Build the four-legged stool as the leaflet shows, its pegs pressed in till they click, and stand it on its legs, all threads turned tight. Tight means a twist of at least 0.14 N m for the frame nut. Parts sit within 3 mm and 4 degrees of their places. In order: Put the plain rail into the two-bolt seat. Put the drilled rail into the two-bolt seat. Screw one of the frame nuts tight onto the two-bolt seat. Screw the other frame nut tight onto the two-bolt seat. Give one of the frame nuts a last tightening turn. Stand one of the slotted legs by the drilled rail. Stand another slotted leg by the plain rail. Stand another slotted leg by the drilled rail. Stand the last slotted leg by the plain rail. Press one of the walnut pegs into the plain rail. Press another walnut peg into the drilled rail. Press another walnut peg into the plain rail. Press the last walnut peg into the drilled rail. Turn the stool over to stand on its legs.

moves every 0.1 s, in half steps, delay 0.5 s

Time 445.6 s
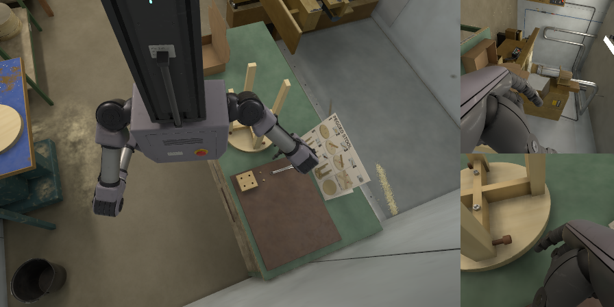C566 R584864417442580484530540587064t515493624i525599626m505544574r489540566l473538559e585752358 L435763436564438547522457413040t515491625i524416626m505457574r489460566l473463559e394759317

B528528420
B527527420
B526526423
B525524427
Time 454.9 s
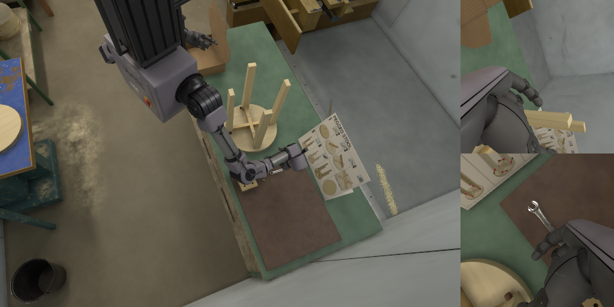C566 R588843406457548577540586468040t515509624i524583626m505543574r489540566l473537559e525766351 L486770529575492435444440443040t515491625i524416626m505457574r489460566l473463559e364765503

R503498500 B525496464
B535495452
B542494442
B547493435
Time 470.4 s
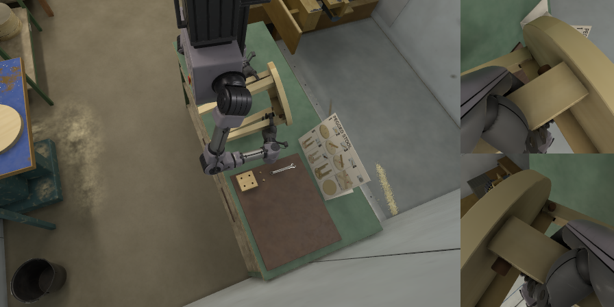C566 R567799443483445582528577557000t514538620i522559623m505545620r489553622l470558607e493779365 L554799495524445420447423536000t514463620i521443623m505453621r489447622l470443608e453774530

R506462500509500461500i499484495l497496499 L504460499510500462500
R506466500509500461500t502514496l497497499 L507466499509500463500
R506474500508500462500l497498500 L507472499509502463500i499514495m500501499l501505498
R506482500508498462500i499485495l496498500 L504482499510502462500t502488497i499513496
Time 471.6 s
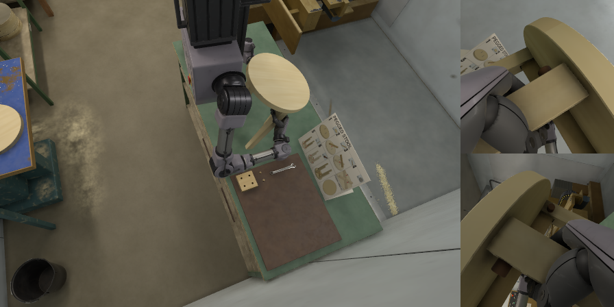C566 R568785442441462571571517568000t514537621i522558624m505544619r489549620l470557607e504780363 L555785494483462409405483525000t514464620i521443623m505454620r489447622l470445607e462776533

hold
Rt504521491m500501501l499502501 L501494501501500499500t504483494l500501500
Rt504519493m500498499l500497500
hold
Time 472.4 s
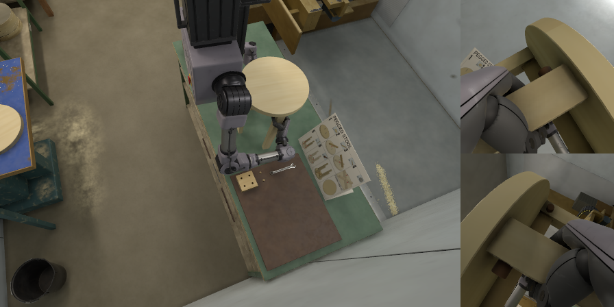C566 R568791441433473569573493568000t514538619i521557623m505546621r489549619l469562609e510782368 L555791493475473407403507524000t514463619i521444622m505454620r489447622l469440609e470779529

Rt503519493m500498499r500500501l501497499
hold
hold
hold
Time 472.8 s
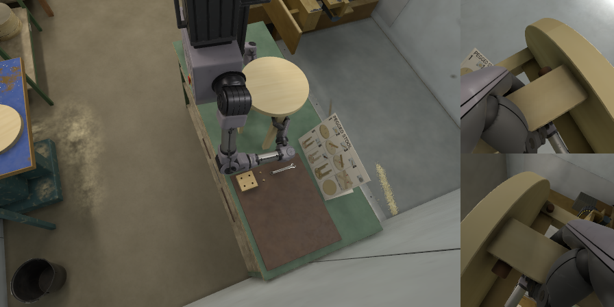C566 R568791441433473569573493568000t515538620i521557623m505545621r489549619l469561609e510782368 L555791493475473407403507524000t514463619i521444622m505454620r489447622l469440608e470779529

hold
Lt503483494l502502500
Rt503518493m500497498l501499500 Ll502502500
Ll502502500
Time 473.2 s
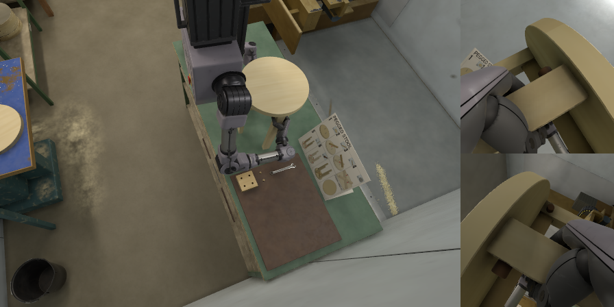C566 R568791441433473569573493568000t515537620i521557623m505545620r489550620l469559608e510782368 L555791493475473407403507524000t514463619i521444622m505454620r489447622l469440608e470779529

Ll502502500
Ll502503499
Ll502503499
Ll502503499
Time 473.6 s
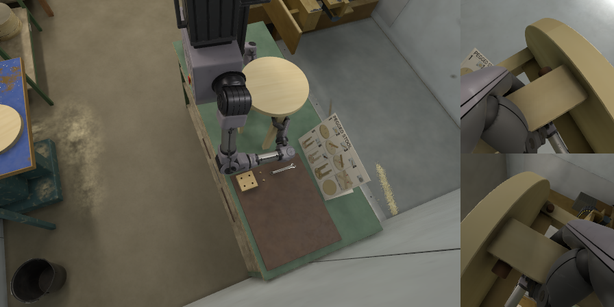C566 R568791441433473569573493568000t515537620i521557623m505545620r489550621l469559608e510782368 L555791493475473407403507524000t514463619i521444622m505454620r489447622l469440609e470779529

Ll502501500
Ll502501500
Ll502501500
Rt503518494l502499500 Ll502502500
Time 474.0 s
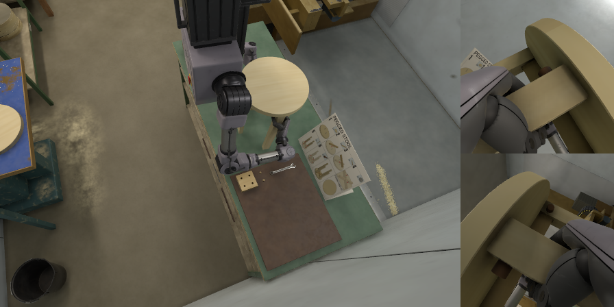C566 R568791441433473569573493568000t514537620i521557623m505545620r489550621l469559609e510782368 L555791493475473407403507524000t514463619i521444622m505454620r489447622l469441609e470779529

R503498500l502499500 L501498501504502499500l503502500
R500506500497498500500l502498500 L500506503506502500500t502484495l503502499
R500512500l502498500 L500512503506502503500l503503499
R500516500499500501500l502498500 L499516501504500504500l503503499
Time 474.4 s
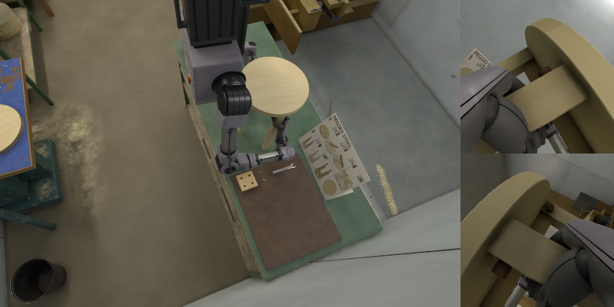C566 R568791441433473569573493568000t514537620i521557623m505545620r489550621l469559609e510782368 L555791493475473407403507524000t514463619i521444622m505454620r489447622l469441608e470779529

R501516499497500503500t504521492m500501501l500499500 L500516500503500503500l503501500
R500516500 L500516500503502503500l503501500
R500510500497498500500 L500512500l503501500
R497504500 L496504501l503502500
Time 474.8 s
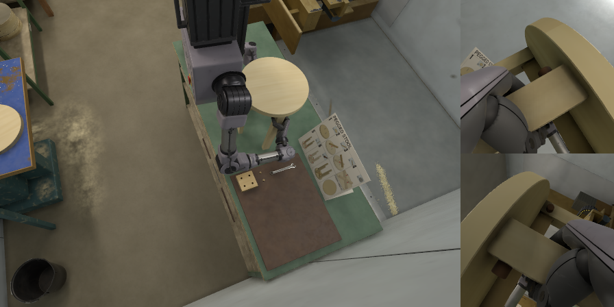C566 R568793441433473569573494568000t514537620i521557623m505544620r489550621l469560609e510782368 L555793493475474407403506525000t513463619i521444622m505454620r489447622l469441609e470779529

R492498497 L492500500i499512496l503503499
R489498497 L490498498l503503499
R487496496 L487496498l503503499
R487496496 L487496498l503502500
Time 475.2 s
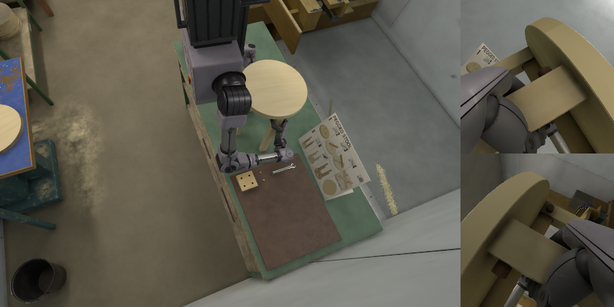C566 R568797441434472570573496568000t514537620i521557623m505546621r489550621l469560609e510783369 L554797493476473407403502525000t513463620i521444622m505454620r489447622l469441608e471780528

R487496496 L487496498l503501500
R489496497m500499499 L487496498l503502500
R489496497 L487496498l504503499
R489496497 L490496498l504503499
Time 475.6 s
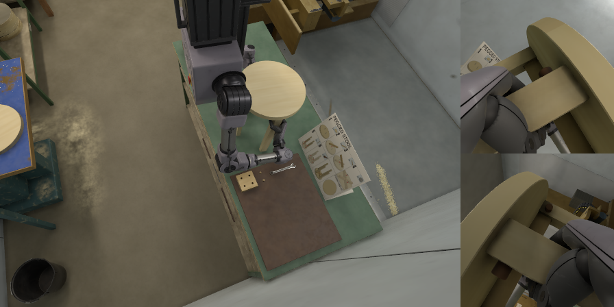C566 R566798441434472569573496568000t514537620i521556623m505546621r489550621l469561609e509782369 L553798493475473407403503525000t513464620i521444623m505454620r489447622l469441608e470780528

L494498500t504484495l504503499
R501500499499498496500 L500500500503500497500l503502500
R506502500499498493500 L504502501504500493500l503501500
R507504502500500492500 L507504504504502493500l503502500
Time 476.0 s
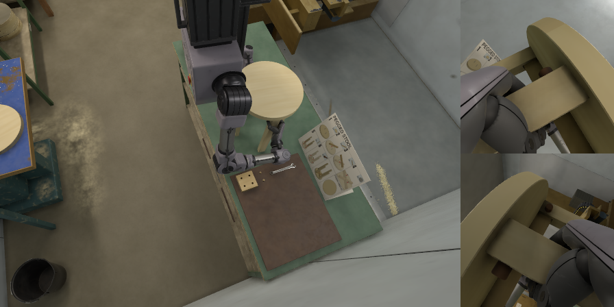C566 R563798440434472569573496568000t514537620i521556623m505546621r489550621l469561609e506782368 L550798492475474407403503525000t512464620i521444623m505454620r489447622l469440609e467779528

R508502503 L510502504506502494500l504503499
R514498503499498496500 L514498506l504503499
R514496503 L513498504t502484495l504502499
R510496502 Ll504501500
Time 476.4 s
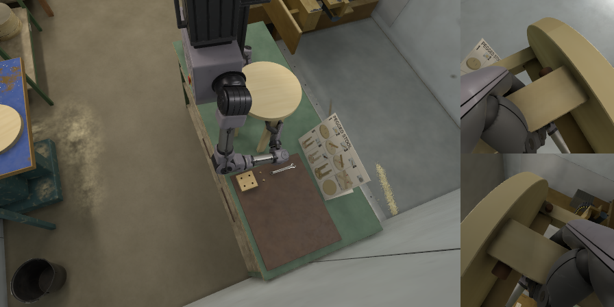C566 R561799440433473569573494568000t514537620i521556623m505546620r489550621l469561609e506782368 L548799492475474407403505524000t513464620i521444623m505454620r489447622l469441608e466779527

L504496501l504501500
Ll504501500
Ll504502500
Ll504502499
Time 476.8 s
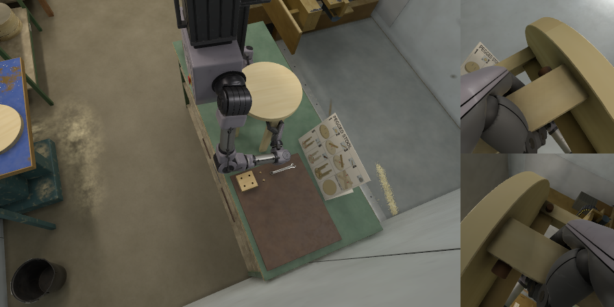C566 R563800440432475569573491568000t515537620i521556623m505546620r489550621l469561609e508782369 L550800492474477406403508525000t514464620i521444623m505454620r489447622l470442608e469779527

R503496500 Ll504502499
R503496500499498499500 L499496501501500499500l504502499
R506496500499496499500 L499496501501498499500l504501500
Li499513495l504501500
Ll504501500
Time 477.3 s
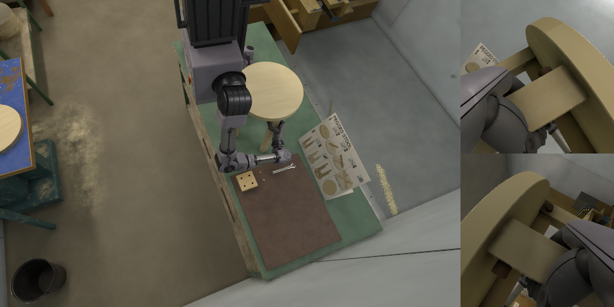C566 R564800440432476569573491568000t515537620i521556623m505546620r489550621l469561609e509782369 L551800492474477406403508525000t513464620i521444623m505454620r489447622l470441608e469780527

Ll504502500
Li499511496l504502499
Ll505502499
R501504499t502512496i499492497m500500501l500499500 L500504503t501490498i499507498l503501500
Rt500502500i500499500m500500501l500499500 Lt500498500i500501500m500501500l500499501
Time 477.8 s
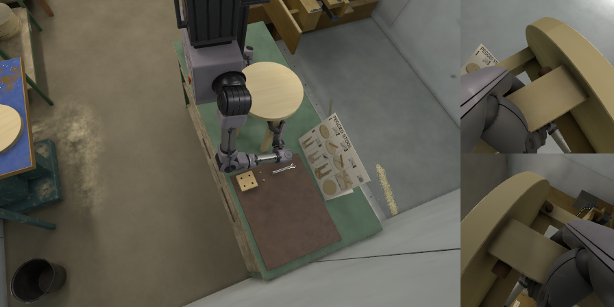C566 R565800440431476568572491569000t515537620i521556623m505546620r489550621l469561609e510783370 L551800492475476406403508523000t513464620i521444622m505454620r489447622l470442608e469780527

R501502499499498499500t499500500i500501500m500501500r500501500l500501500 Lt499500500i500500499m500499500r500499500
Rt499500500 L499502501503500500500t500500499i500501499l500499500
Rt500501499i500500499m500502499r500502500l500501500 Lt500500499i500501499m500498500r500498500
Rt500500499m500502500r500502500l500501500 Li500499500m500498500r500498500l500499500
Rt500497500i500504501m500506501r500505500l499504500 Lt500503501i500496501m500495501r500495500l499496500
Rt500489503i501512502m500514503r499508500l498508500 Lt500511503i501487503m500486503r499492500l498489500
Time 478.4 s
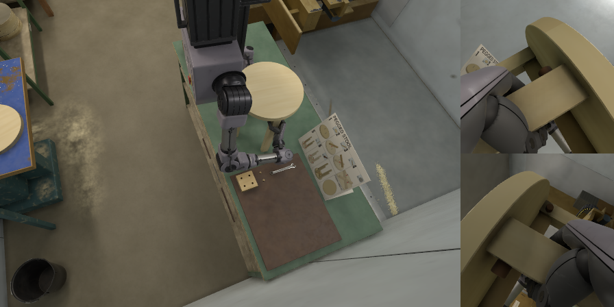C566 R565800440431476568572490569002t515535620i521558623m505546621r489550621l469561609e510783370 L551800493475477406403509523002t514465621i521443623m505454621r489447622l469441609e469779527

Rt500482504i502519502m500522504r499513501l497515500 Lt501518504i502480503m500478504r499487500l497488500
Rt500478503i502517501r498522501 Lt501519503i502480502r499484500l497486500
Ri501513501m500519502l498510500 Lt501514502i501486501m500484502r498482500
Rt500489501i501510501m500516501r498518500l498509500 Lt501511501i501490500m500483501l498490500
Rt500491500i501510500m500516500r499514500l498510500 Lt500510500i501491500m500483500r499487500l498492501
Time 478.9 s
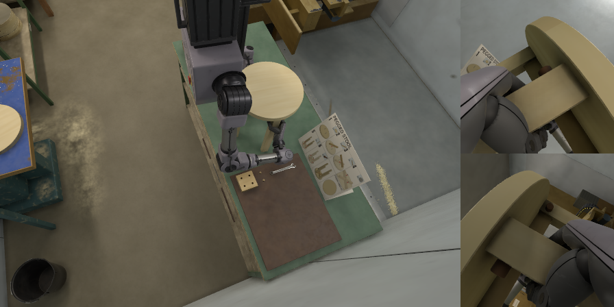C566 R565801440431476568571491570006t515533620i522560623m505549621r489553620l469563609e510783370 L551801493475478406403509524006t514467620i522441622m505451621r488444622l469438609e469779527

Rt500490500i501510500m500513500r499514500l498509499 Lt500511500i501490500m500485500r499487500l498489499
Rt500490500i501511500m500512500r499512500l498508498 Lt500511500i501489500m500488500r499486500l498490498
Rt500491500i501509500m500510500r499510500l499507497 Lt500509500i501492500m500491500r499489500l498492497
Rt500496500i500504500m500506500 Lt500504500l499495498
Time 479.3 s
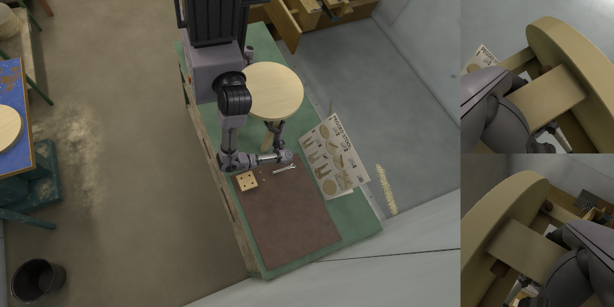C566 R565801440430476568571491570050t515511624i524580625m505572625r487574622l465578609e510783370 L551801493475478406403508524048t514487624i524419625m505429625r487426622l466422609e469779527

Rt501500500i500499500 Lt501500500i500500499
R507500490i500499500 L500500508i500501500m500499500
R523500469 L504500530t500499500i500501500
R537500452500502497500 L511498548500502497500
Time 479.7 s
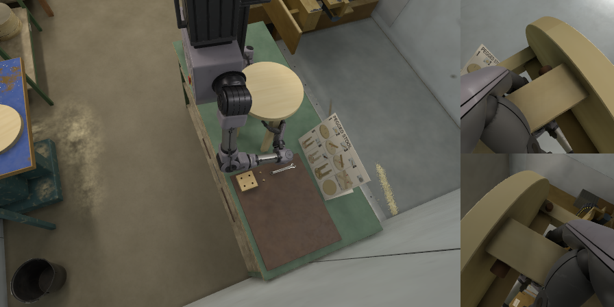C566 R565801440430476568571491570074t515501624i525591626m505589625r485589622l463589609e510783370 L551801493475478406403508524074t515498625i525408626m505411625r485411622l463412609e469779527

R540500447 L511500554499502496500
R539500445501500499500 L509500555
R539500445503500497500 L508500554499500499500
R542500445 L509500555500502497500
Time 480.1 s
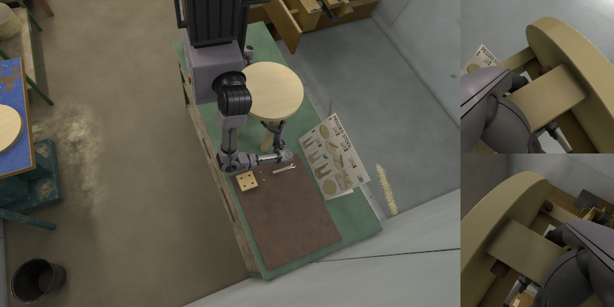C566 R565801439430476568571491570085t515496624i525596626m505597625r485597622l462592608e511783369 L550801493475478406403508524085t515504625i525403625m505404625r485403622l462405606e469779528

R540500447500502497500 L509500552
R532500455 L509500552499502499500
R516500476 L509502552497502497500
L508500545
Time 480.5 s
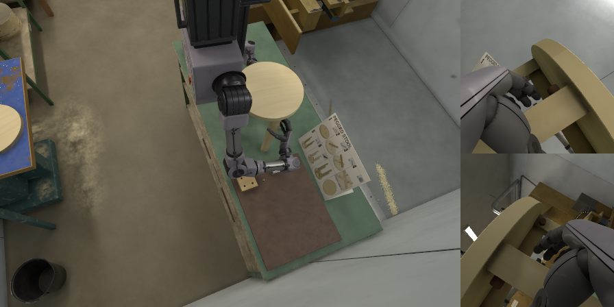C566 R574801428431477568571489569085t515497624i525597626m505597625r485597622l462592608e519780362 L552801505474478406403510524085t515503625i525403625m505403625r485403622l462405606e474777535

L504500524
L500500506500500500500
hold
L500500500
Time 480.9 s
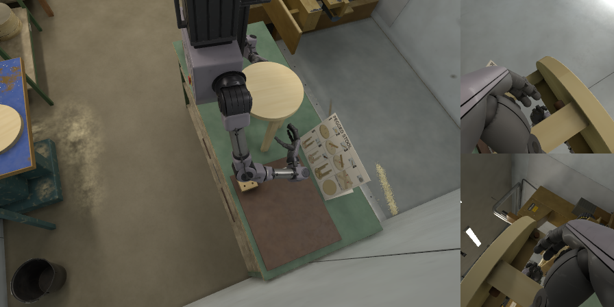C566 R582801417431478569572487568085t515497624i525597626m505597625r485597622l462592608e528777358 L554801517473478406404512525085t515503625i525403625m505403625r485403622l462405606e481775541

hold
hold
hold
R501500501 L501502499
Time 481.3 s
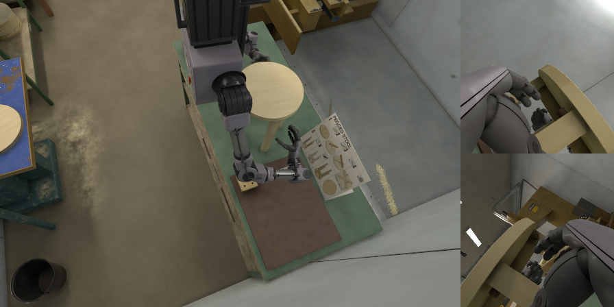C566 R583801416431478569572487568085t515497624i525597626m505597625r485597622l462592608e529777358 L555801523472477407404513525085t515503625i525403625m505403625r485403622l462405606e485774544

hold
hold
hold
hold
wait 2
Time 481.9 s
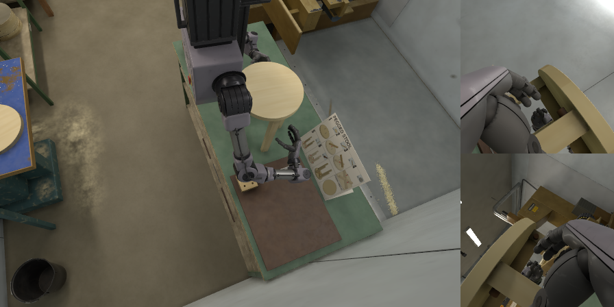C566 R583801416431478569572487568085t515497624i525597626m505597625r485597622l462592608e529777358 L555801523472477407404513525085t515503625i525403625m505403625r485403622l462405606e486774543

hold
hold
hold
hold
